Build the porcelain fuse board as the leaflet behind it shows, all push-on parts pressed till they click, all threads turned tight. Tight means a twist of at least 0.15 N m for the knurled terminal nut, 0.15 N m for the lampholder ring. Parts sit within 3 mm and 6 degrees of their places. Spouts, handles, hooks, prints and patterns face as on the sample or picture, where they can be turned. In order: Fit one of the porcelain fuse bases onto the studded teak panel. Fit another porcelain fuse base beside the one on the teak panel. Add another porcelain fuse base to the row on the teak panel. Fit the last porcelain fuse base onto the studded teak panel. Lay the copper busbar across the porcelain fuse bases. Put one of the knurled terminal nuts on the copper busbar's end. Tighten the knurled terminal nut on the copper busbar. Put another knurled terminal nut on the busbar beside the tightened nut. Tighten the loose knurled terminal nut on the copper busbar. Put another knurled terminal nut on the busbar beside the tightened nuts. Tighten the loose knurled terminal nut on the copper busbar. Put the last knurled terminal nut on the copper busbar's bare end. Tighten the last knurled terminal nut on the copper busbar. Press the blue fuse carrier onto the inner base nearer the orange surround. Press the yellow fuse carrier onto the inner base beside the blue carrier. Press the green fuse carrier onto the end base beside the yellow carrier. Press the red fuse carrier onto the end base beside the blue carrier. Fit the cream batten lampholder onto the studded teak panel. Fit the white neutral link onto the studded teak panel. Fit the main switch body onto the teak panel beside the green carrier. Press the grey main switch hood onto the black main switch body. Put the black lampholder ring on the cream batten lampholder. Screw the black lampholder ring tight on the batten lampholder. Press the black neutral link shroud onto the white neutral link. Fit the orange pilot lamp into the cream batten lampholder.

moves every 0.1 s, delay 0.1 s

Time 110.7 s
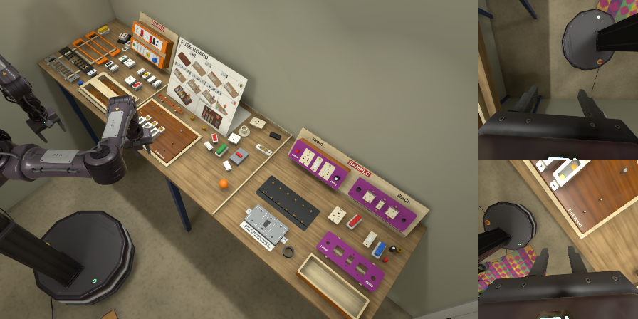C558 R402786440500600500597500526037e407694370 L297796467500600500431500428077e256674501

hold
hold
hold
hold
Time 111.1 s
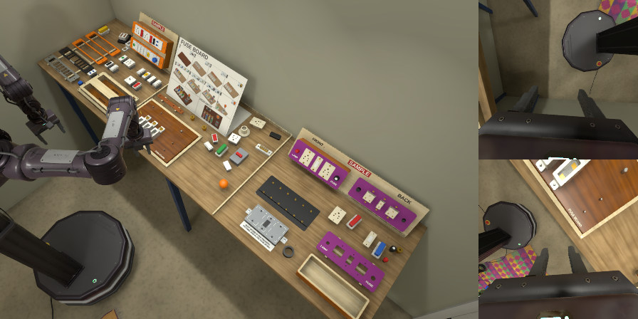C558 R402786439500600500597500526037e407694369 L297796467500600500431500427077e256674501

hold
R499499501 L498499500
hold
hold
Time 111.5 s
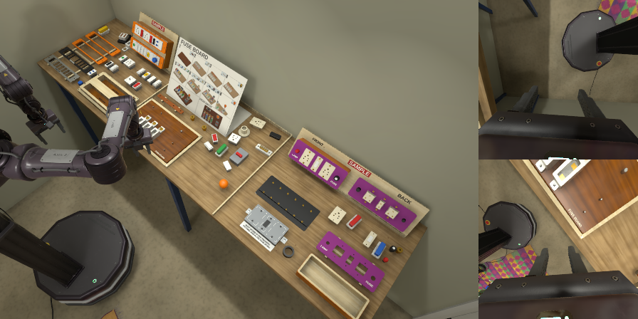C558 R402786440500600500597500526037e407694370 L297796467500600500431500427077e256674501

L498500500
hold
B503503495
B511511482
B522522464
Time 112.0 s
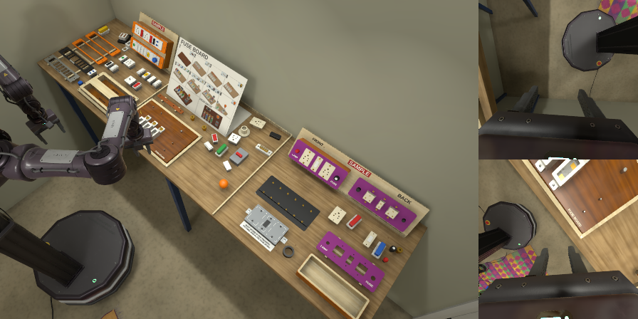C558 R402786439500600501597500524037e406694370 L298796469500600501430500429077e258674504

R498499503 B531531449
B536535442
B536534444
B530528453
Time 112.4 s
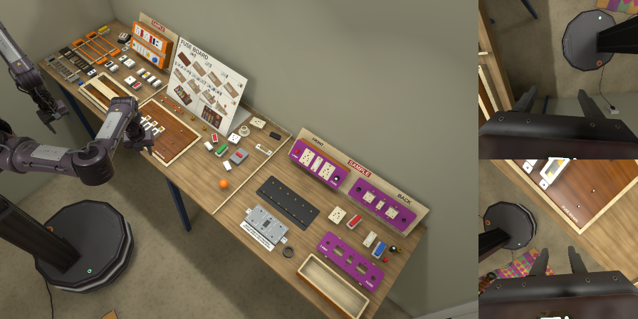C558 R404786439500600500600500507037e397694369 L306796486500600500419500441077e272674525

B520519468
B508508485
B505507488
B510518475
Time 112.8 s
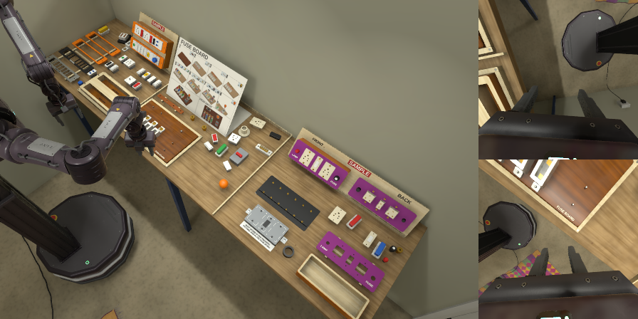C558 R405786438500600500600500501037e393694368 L310796491500600500415500447077e279674533

B519532456
B526541444
B528544442
B526541446
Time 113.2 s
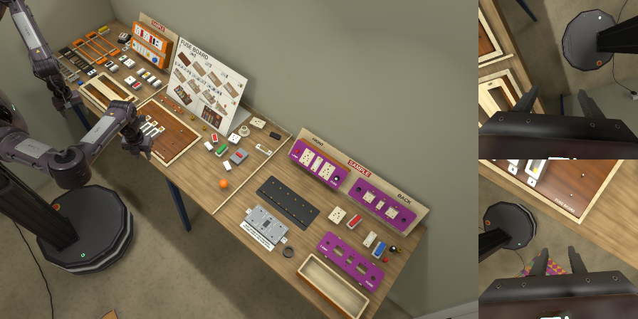C558 R402786436500600500599500485037e380694370 L316796503500600500408500461077e292674550

B520531458
B511517475
B504507488
B504512484
